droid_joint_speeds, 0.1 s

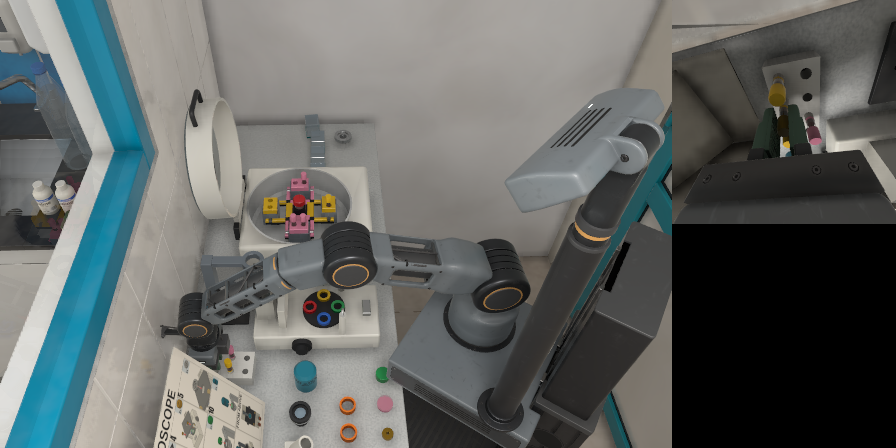R joints -40 64 59 0 57 7, 521 383 86, 0 0 -100, 55 -83 1, 14. Torso joints 557. Base. Camera -54 728 1228, 38 -55 -75, -83 -56 0

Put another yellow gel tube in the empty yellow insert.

[0.00, -0.21, 0.03, 0.00, 0.17, 0.00, 0.89, 0.000, 0.000, 0.000, 0.00]
